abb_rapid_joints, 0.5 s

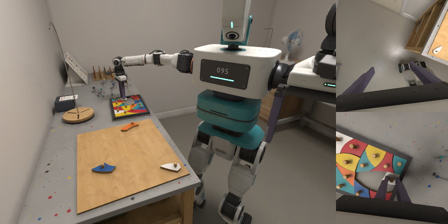R joints 102 117 -104 56 -93 85 -42, 61 -795 43, 0 0 -100, -31 -95 0, 26. L joints -23 132 38 100 129 -90 32, 409 318 310, 0 0 -100, 0 -100 0, 128. Torso joints 338. Base. Camera 850 294 573, -69 -57 -46, -63 78 -2
T_ROB_R: MoveAbsJ [102.4,117.1,-103.7,56.3,-93.4,84.6,-42.0], vmax, fine, tool0;
T_ROB_R: g_MoveTo 25.6;
T_ROB_L: MoveAbsJ [-22.5,131.5,37.8,100.5,128.6,-90.4,32.4], vmax, fine, tool0;
T_ROB_L: g_MoveTo 128.0;
Set_torso [337.6];
Set_base [0.0,0.0,0.0];

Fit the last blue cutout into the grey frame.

T_ROB_R: MoveAbsJ [101.5,117.6,-99.7,57.6,-95.0,87.4,-41.5], vmax, fine, tool0;
T_ROB_R: g_MoveTo 25.5;
T_ROB_L: MoveAbsJ [-22.4,131.6,37.9,100.2,128.8,-90.7,32.3], vmax, fine, tool0;
Set_torso [335.4];
